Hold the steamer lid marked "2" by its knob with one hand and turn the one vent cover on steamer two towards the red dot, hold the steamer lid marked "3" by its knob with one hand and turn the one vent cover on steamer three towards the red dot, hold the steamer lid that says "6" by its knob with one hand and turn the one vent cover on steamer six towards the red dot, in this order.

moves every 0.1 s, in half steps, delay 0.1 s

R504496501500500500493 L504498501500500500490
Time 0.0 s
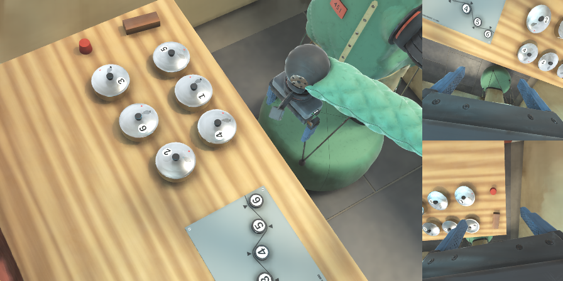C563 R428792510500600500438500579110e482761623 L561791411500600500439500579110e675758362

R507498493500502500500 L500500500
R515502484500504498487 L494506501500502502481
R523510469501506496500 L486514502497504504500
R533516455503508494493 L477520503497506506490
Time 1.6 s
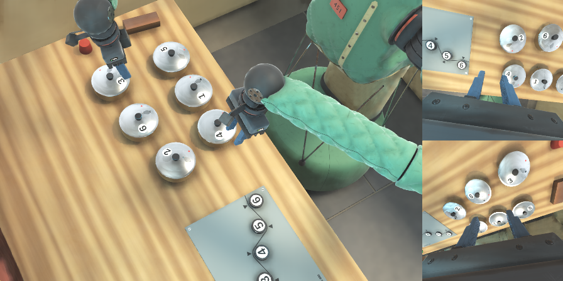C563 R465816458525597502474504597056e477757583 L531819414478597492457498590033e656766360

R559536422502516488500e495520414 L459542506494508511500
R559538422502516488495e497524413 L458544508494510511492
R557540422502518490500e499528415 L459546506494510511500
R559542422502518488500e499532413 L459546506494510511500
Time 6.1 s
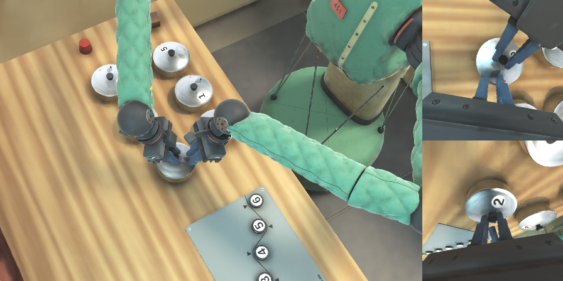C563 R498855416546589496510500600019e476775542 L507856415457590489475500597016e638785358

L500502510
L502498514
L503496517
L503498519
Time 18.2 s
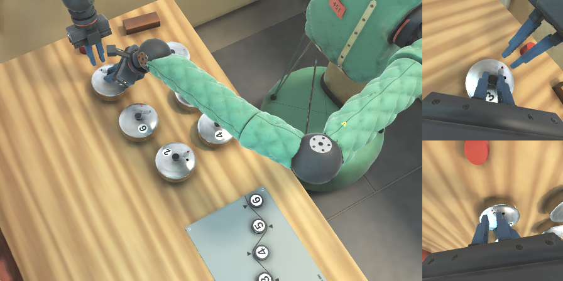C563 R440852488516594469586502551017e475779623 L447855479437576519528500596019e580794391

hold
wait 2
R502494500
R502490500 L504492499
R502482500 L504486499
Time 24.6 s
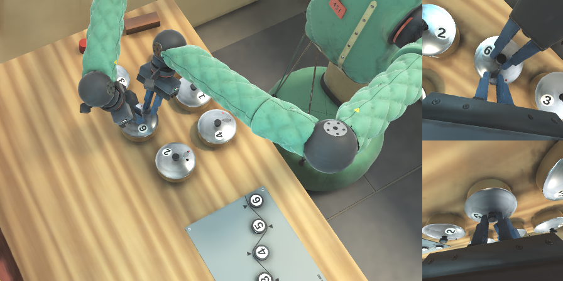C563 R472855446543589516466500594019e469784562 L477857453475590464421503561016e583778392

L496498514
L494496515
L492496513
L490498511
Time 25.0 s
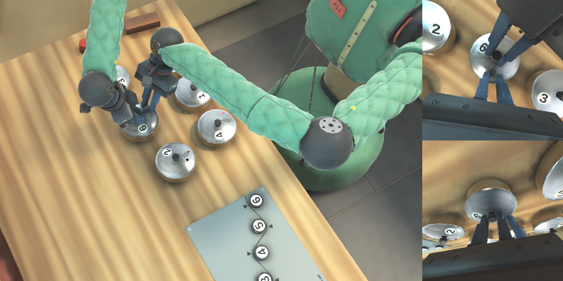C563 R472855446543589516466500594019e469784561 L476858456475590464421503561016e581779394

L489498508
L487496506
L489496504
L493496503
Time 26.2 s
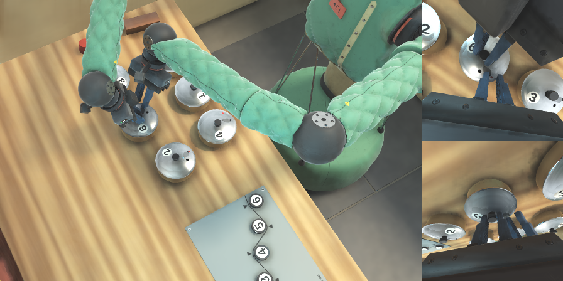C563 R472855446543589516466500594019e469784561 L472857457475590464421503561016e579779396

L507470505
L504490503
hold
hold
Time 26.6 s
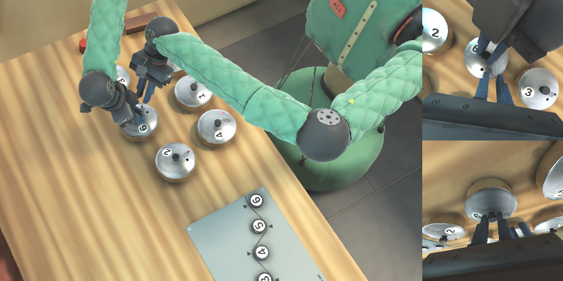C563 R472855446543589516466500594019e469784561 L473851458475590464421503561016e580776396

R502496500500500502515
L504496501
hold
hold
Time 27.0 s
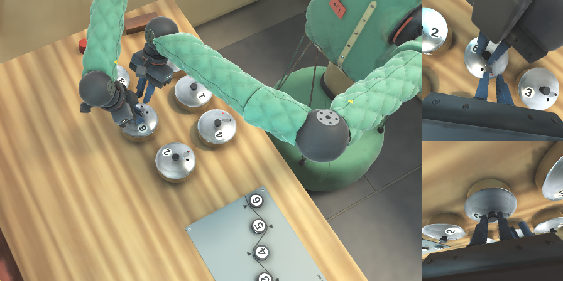C563 R471855446542589516466500594031e469784562 L473851458475590464421503561016e580776396

R502496498 L502496500
R500486498 L504486503
R498472498 L506472503
R496454497 L509452505
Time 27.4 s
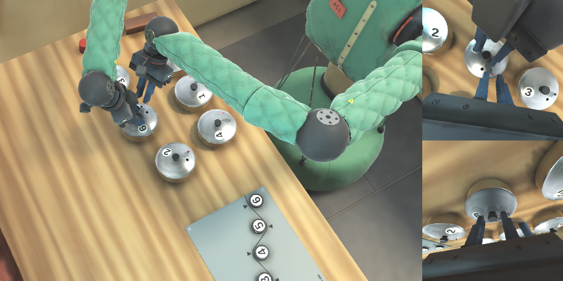C563 R471854446542589516466500594034e469784561 L473851458475590464421503561016e580776396

R492440497500500500526e507486481 L511438510500500500532
R485428494e510480477 L514428516
R479424491500500500540e508486473 L517426521500500500540
R475428490500500500538e509486469 L519426523500500500540
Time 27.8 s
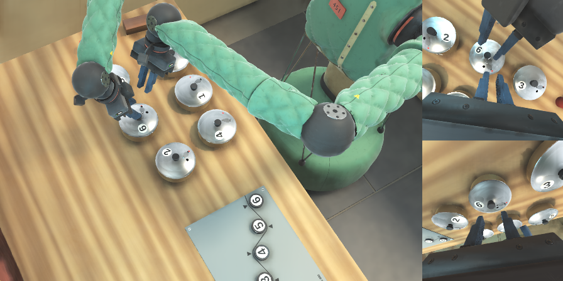C563 R468842445542589515466500594046e470779561 L475839461475590464421503561020e582769397

R471430489500500500540e509486465 L520430525500500500540
R471434489500500500526e510490463 L520434525500500500540
R475442490e508494459 L519440523500500500530
R483456493 L516456517
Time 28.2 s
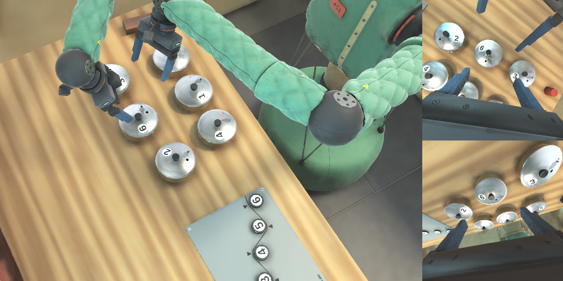C563 R462827443543589515466500594110e473773557 L478823466475590464421503561099e584761400

R489470494 L510470512
R496486497
L504494501
hold
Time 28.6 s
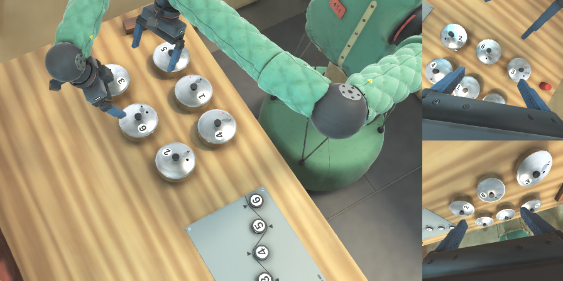C563 R459821442543589515466500594110e474771555 L480817469475590464421503561110e584758401

hold
hold
hold
hold
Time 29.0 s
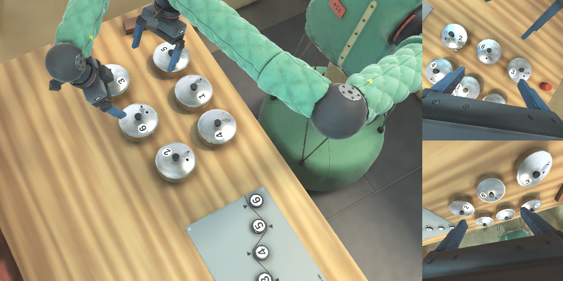C563 R459821442543589515466500594110e474771555 L480817469475590464421503561110e584758401

hold
hold
hold
hold
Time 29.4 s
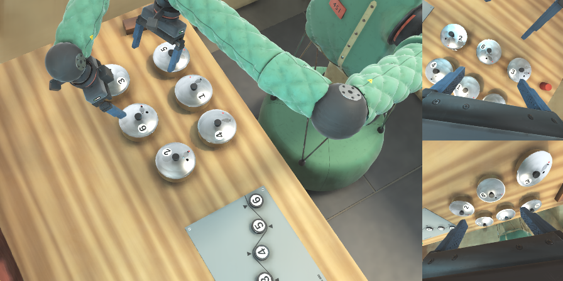C563 R459821442543589515466500594110e474771555 L480817469475590464421503561110e584758401

done
